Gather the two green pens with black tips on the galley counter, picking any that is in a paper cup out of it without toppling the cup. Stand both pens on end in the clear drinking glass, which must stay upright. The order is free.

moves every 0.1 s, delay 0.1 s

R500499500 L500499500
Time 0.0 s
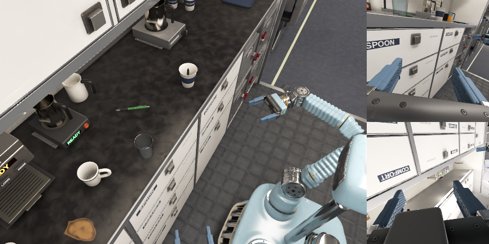C554 R578728431407507465535501406094e681726389 L506728306487507599599504513094e592715260

R500497500 L500497500
R500491500e500492500 L500491500e500492500
R501483499e500484500 L501483499e500483500
R501476499e500478500 L501476499e500478500
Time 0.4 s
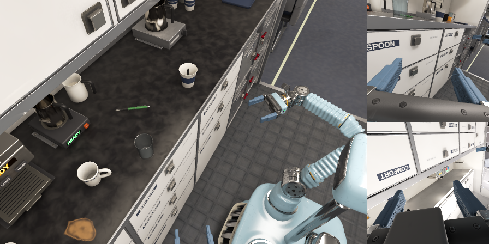C554 R578725431407507465535501406094e681725389 L506725307487507599599504513094e592714260

R500472500e499478500 L500472500e501478500
R500472500e499478500 L500472500e500479500
R500475500e500478500 L500476500e500479500
R500479499e500479500 L501479500e500479500
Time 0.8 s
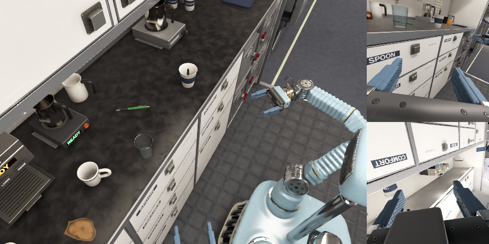C554 R578715431407507465535501406094e681716389 L506715306487507599599504513094e592705260

R500479500e500479500 L501479500e500479500
R501478500e500479500 L500477499e500478500
R501478500e500479500 L500478499e500478500
R500479499e500479500 L500479500e500479500
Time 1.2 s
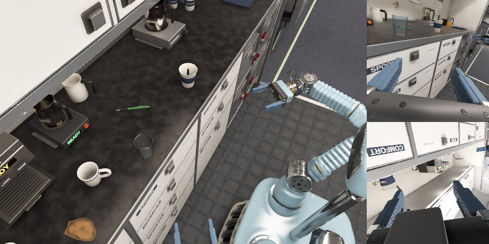C554 R578706432407507465535501406094e681707389 L506706306487507599599504513094e592696260

R500482499e501480500 L500482500e500479500
R500489500e501484500 L500489500e499483500
R501495500
hold
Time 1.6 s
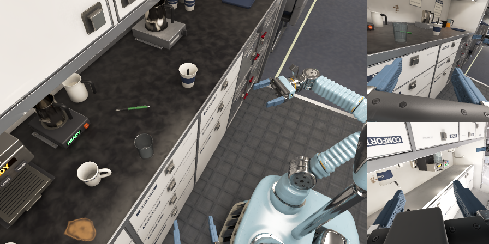C554 R578700431407507465535501406094e681699389 L506700307487507599599504513094e592687260

hold
hold
hold
R494499501501500499500
R485500502501499496494
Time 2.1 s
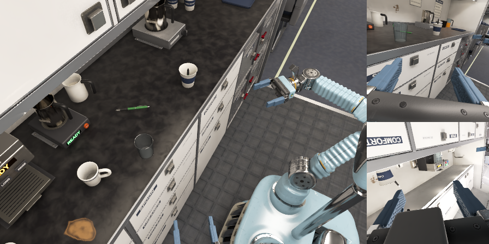C554 R578700431407507465535501406094e681698389 L506701307487507599599504513094e592687260

R471501504503498493500
R460502505504498491489
R450502506504499489500
R446502505504499489483
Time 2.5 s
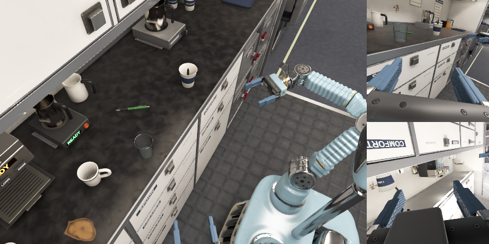C554 R564701433409519463538501407094e668692396 L506701307487507599599504513094e592687260

R444502503505499489500 L501498499
R443501501505500490493
R444499498504501491500
R445499496503502492494
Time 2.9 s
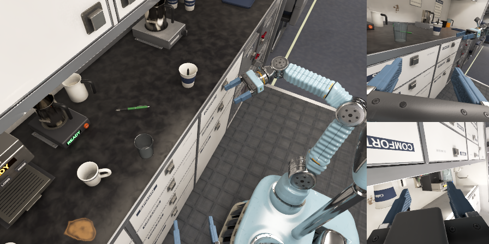C554 R541703435414535464539501408071e649688404 L506700306487507599599504513094e592687260

R445498493502504493500
R445498490502505494496
R446497487502507495500
R446498485502508495497
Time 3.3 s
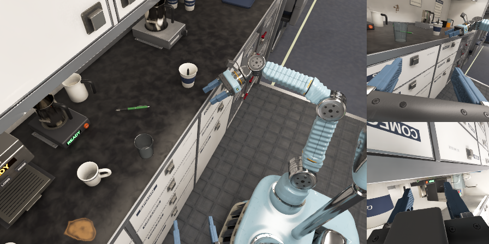C554 R520703432416545468536500407061e636687408 L506700306487507599599504513094e592687260

R446497484501509496500
R446497485501511497497
R446495487501513497500
R445493489500514498497
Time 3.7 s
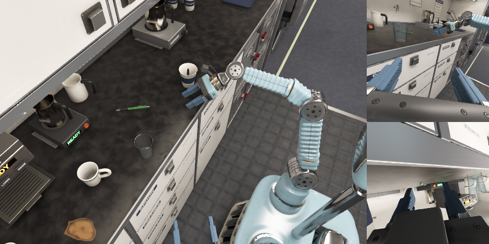C554 R497703426417551479524499403055e619689408 L506700306487507599599504513094e592687260

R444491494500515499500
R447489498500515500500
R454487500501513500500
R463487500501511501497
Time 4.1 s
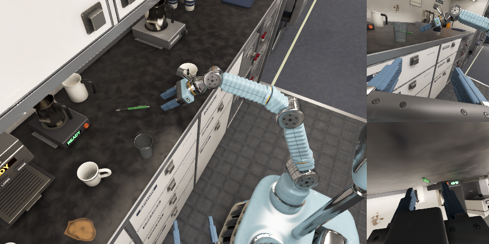C554 R474700423416554496504499400052e596693402 L506700306487507599599504513094e592687260

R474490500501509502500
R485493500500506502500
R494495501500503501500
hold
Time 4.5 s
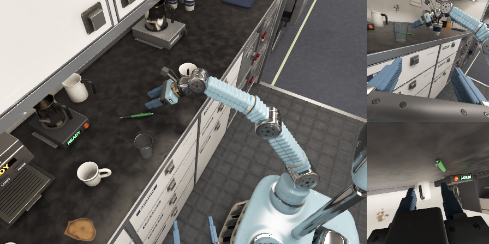C554 R462697422416553507492500400049e580702398 L506700306487507599599504513094e592687260

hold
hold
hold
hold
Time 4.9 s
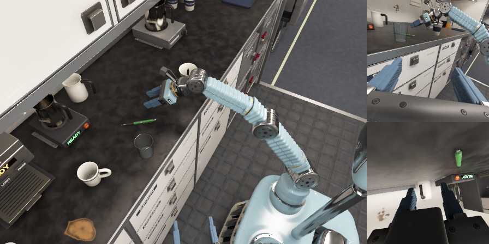C554 R461697423416553507491500400049e579703397 L506700306487507599599504513094e592687260

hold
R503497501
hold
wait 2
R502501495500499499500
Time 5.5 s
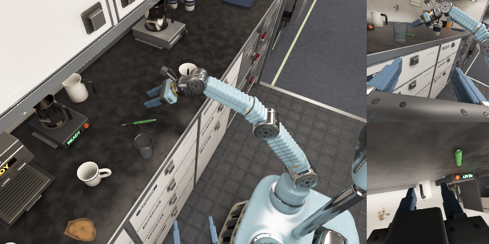C554 R462697423416553507491500400049e579703398 L506700306487507599599504513094e592687260

R502504488500497497500
R503509477500495494500
R503514470500494492497
R503513469500494492500
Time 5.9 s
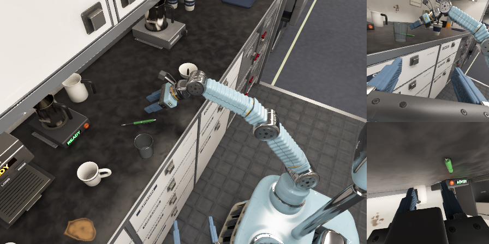C554 R462700416419558503496500400049e579702396 L506700306487507599599504513094e592687260

R502512475500494492500
R499512483499495494500
R496512490499497496500
R495510496500498497500
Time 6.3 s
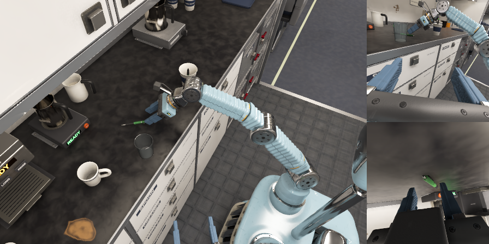C554 R462706407425566497503500400046e575704393 L506700306487507599599504513094e592687260

R496507499500498498500
R498504500
hold
hold
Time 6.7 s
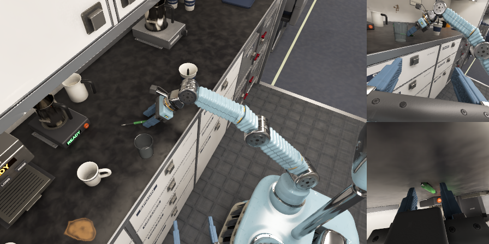C554 R460709406426568496505500400046e571709393 L506700306487507599599504513094e592687260

R502499500500500500460
R502499501500500500460
R502498501500500500460
R501498500500500500470
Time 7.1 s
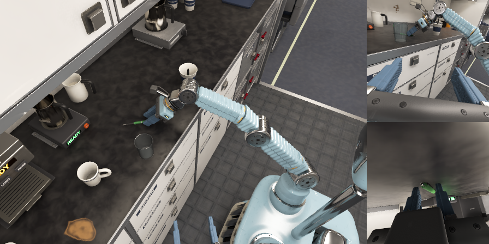C554 R460709406427568496506500400023e571708393 L506700306487507599599504513094e592687260

hold
hold
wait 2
R503496499502499500500
R506492498504497500500
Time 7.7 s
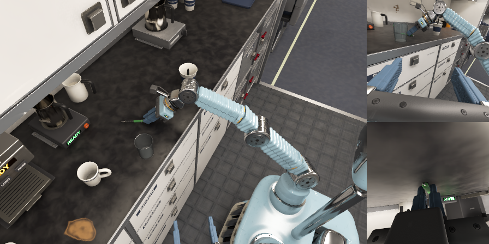C554 R460708406427568496506500400010e571709393 L506700306487507599599504513094e592687260

R510484497508494501500
R514479496511492501500
R517477495514490501500
R517478495516489501500
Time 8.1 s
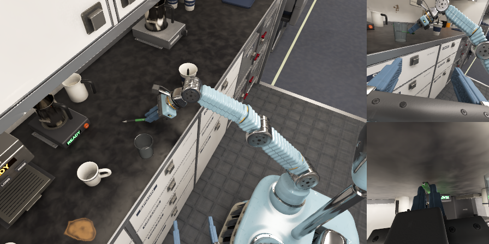C554 R463703405426568498513511401010e572707392 L506700306487507599599504513094e592687260

R516479495516489501500
R515481494516489500500
R514482494516488500500
R514483495516488500500
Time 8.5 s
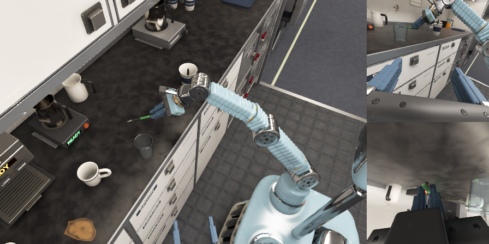C554 R469695402426567501528532410010e577702390 L506700306487507599599504513094e592687260

R513484496516488500500
R512485495516489500500
R511484495516489500500
R511484495516489500500
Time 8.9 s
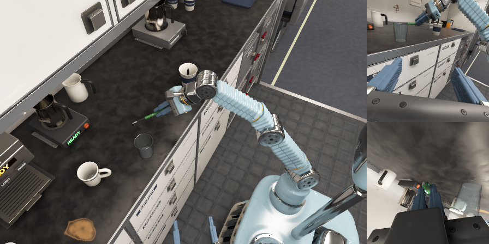C554 R474689400425567504542552426010e580700388 L506700306487507599599504513094e592687260

R510486495516488500500
R510485495516488501500
R509485495516488501500
R509485495516489501500
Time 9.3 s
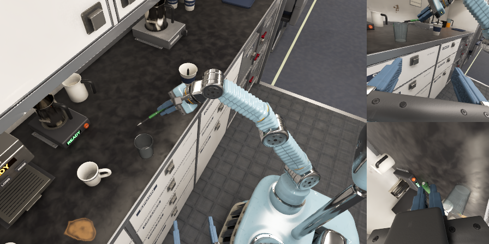C554 R478683398424565507553567448010e582698386 L506700306487507599599504513094e592687260

R508486495516489501500
R508486494516489501500
R507486494516489501500
R506486493516488501500
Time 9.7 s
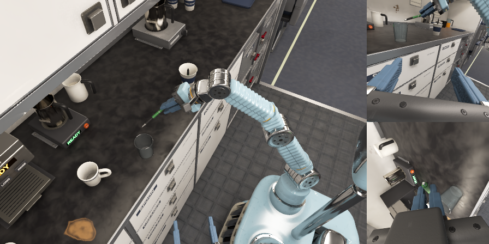C554 R481678396422562509558577474010e585695385 L506700306487507599599504513094e592687260

R505487493515488501500
R504488493515489501500
R503488492516489502500
R503489491516489502500
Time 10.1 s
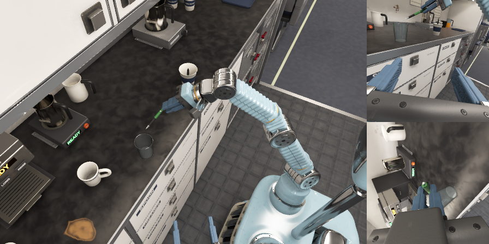C554 R483673393420559510559580503010e586695383 L506700306487507599599504513094e592687260

R502489490516488501500
R501489491516488501500
R500491491516489501500
R501491490516489502500
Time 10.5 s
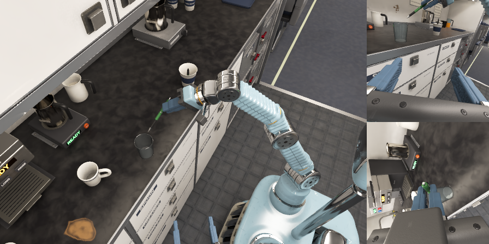C554 R483669389417555509555577531010e587694382 L505700306487507599599504513094e592687260

R500491489516488502500
R499491489516488502500
R498492490515489502500
R497493489516489502500
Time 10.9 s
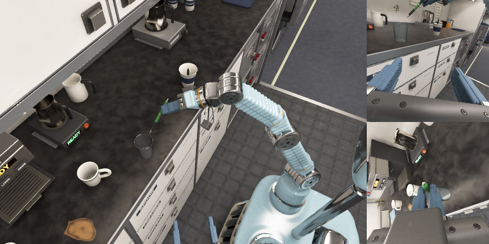C554 R482666384414551508546568557010e588694381 L506700306487507599599504513094e592687260

R496495489516489502500
R496497489515489501500
R497498491513491501500
R497499493511492501500
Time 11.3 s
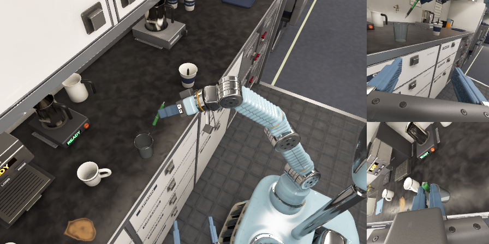C554 R480664379412548505533554578010e587694379 L506700306487507599599504513094e592687260

R498498495508495501500
R499499497505497500500
hold
hold
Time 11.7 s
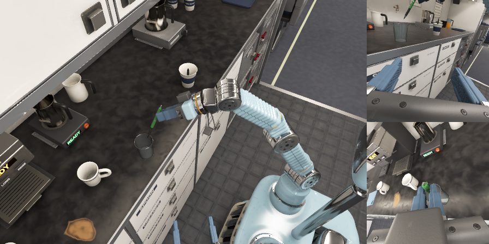C554 R479665377412547504526544586010e586695378 L506700306487507599599504513094e592687260

hold
R500503500501498499500
R497510499503497498500
R493519498506495495500
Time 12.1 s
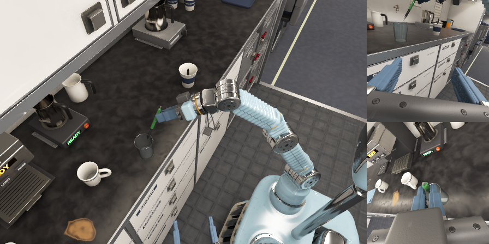C554 R478666377412548502525542587010e586695378 L506700306487507599599504513094e592687260

R490526497508494493500
R488530496508493492500
R490528496507493493500
R493522497506494494500
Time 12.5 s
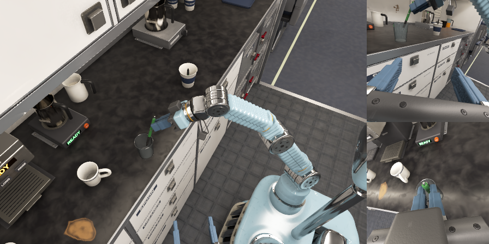C554 R473677375417556501521530593010e583697379 L505700306487507599599504513094e592687260

R495516497505496496500
R497511498503497497500
R498508499502498498500
hold
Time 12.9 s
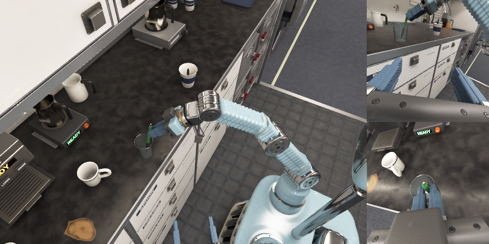C554 R471684374420561499517523596010e580699379 L506700306487507599599504513094e592687260

R501500500
hold
hold
R502499500500500499540
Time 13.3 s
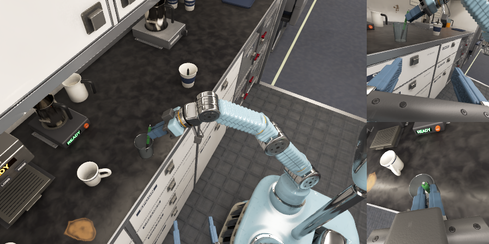C554 R470685374421561499516522596010e579699379 L506700306487507599599504513094e592687260

R502499500500500499540
R501498501500500500533
hold
hold
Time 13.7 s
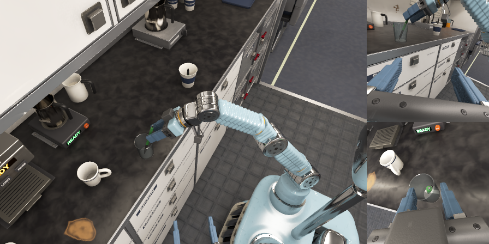C554 R470685374421561499516522596052e578700378 L506700306487507599599504513094e592687260

hold
hold
hold
hold
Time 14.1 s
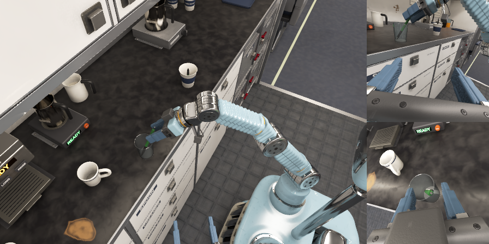C554 R470685374421561499516522596052e578700378 L506700306487507599599504513094e592687260

R508498501501500499500
R516498502501500498500
R530498506502499496500
R541499511504499494500
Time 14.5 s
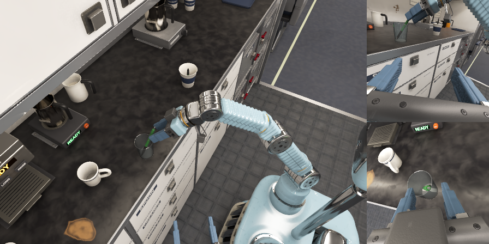C554 R474685375422563500517520596052e582697379 L506700306487507599599504513094e592687260

R548500520506500494500
R547502529508501495500
R541503540509501498500
R533503547511501500495
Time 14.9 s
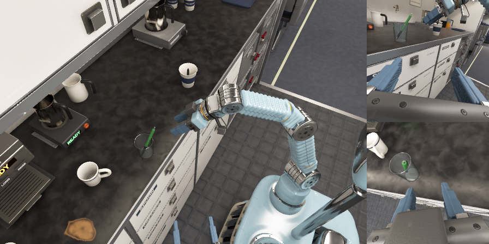C554 R493686384427568507518510598052e602688386 L506700306487507599599504513094e592687260

R527502553512502502500
R521499554512502504496
R518497556512502506500
R517495556513501508500
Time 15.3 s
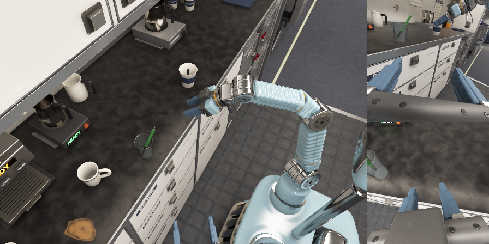C554 R503687406424562519520494598043e618685395 L506700306487507599599504513094e592687260

R516492556514501510500
R514489554514501512500
R512488551514502514500
R511487546513501514500
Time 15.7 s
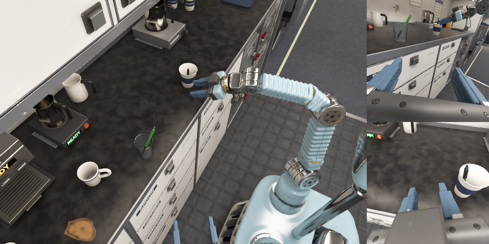C554 R508684429416545531524478595043e630685401 L506700306487507599599504513094e592687260

R510488538511500512500
R509489529509500510500
R506492519506501507500
R504494512504500505500
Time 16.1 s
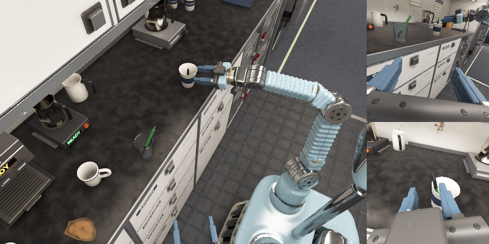C554 R512680444411526537528469591043e639686404 L506700306487507599599504513094e592687260

R502497505
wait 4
R501498499
R500498499
hold
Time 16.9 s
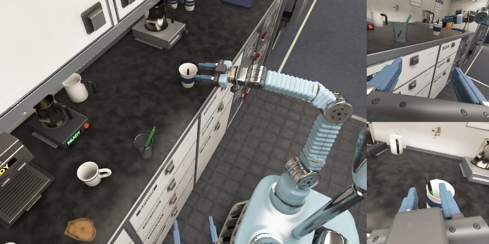C554 R512679446410522537529468590043e640687405 L506700306487507599599504513094e592687260

R501498499
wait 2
R498499502
R493500504500499500500
R487501507500497501500
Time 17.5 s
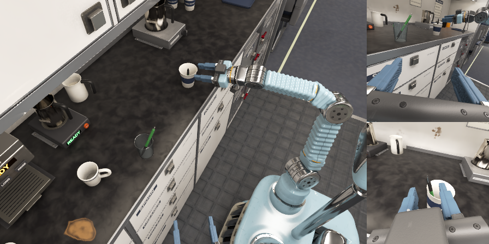C554 R511679446410522537529468590043e639687405 L506700306487507599599504513094e592687260

R483502509500497501500
R482502509500498501500
R483503507
R488502505500499500500
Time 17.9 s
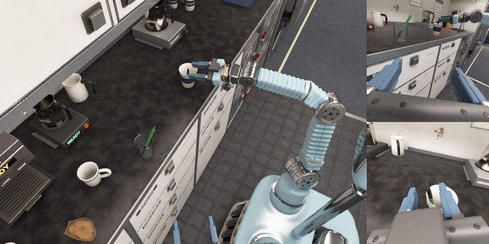C554 R505681449408522534526468591043e632686404 L506700306487507599599504513094e592687260

R492500503
hold
R499499500
hold
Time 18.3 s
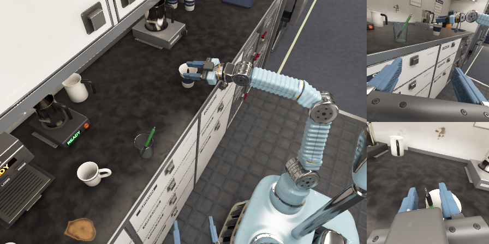C554 R500682451408522533525468591043e628686405 L506700306487507599599504513094e592687260

R501499500500500500460
R501498500500500500460
R501498499500500500460
R501499499
hold
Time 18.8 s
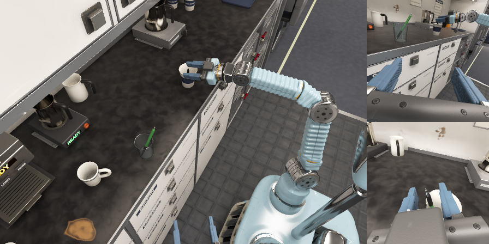C554 R500682451408522533525468591040e628686405 L506700306487507599599504513094e592687260

R501498500500500501467
R501498500
hold
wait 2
R501493503500501499500
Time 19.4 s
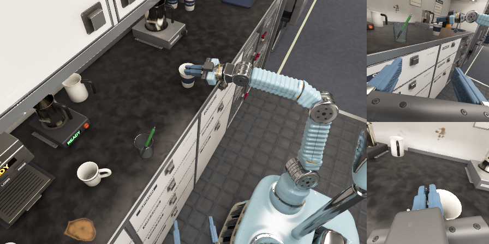C554 R500682451408521533526468591008e628686405 L506700306487507599599504513094e592687260

R501487505501501497500
R500476506501502495500
R499466505501503494500
R498461498500502493500
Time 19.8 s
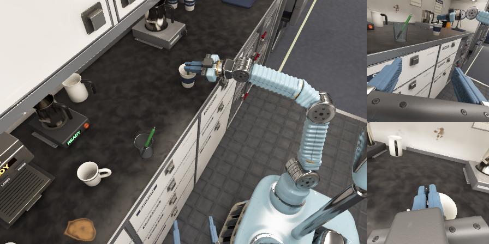C554 R500675453410526535526466590008e621687404 L506700306487507599599504513094e592687260

R498461489500501493500
R497464479499500495500
R495469472498500496500
R492477463496499497500
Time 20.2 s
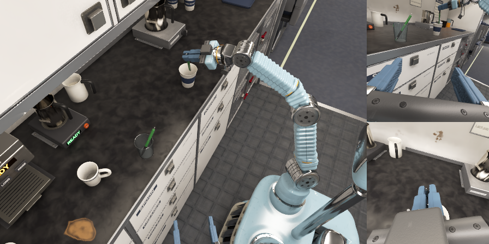C554 R499660447413535536523465591008e606689401 L506700306487507599599504513094e592687260

R489485454495497498500
R485492450493496500500
R482496448492496501500
R479499449492496503500
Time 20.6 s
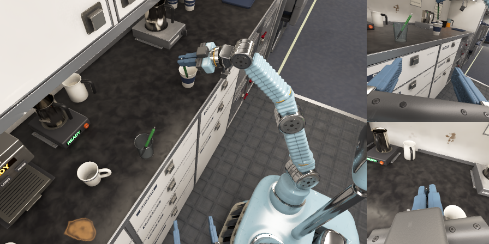C554 R493655428413539529519472594008e593692394 L506700306487507599599504513094e592687260

R477499448493496505500
R475498449493495506500
R474496450493495507500
R473495451493495509500
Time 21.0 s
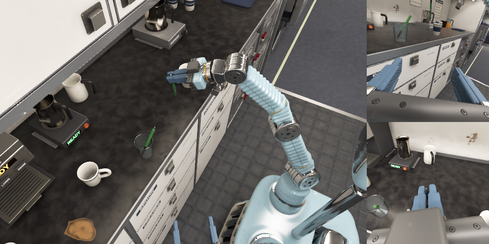C554 R484655409410537521515482597008e590693388 L506700306487507599599504513094e592687260

R473494451494495510500
R475496452494495510500
R476498454494496509500
R481500459495497507500
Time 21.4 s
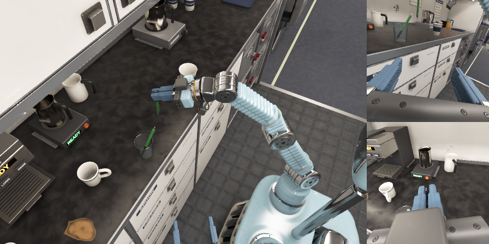C554 R473655389404527512510492599008e585695381 L505700306487507599599504513094e592687260

R485502466496497505500
R491501477497498503500
R496500487498499502500
hold
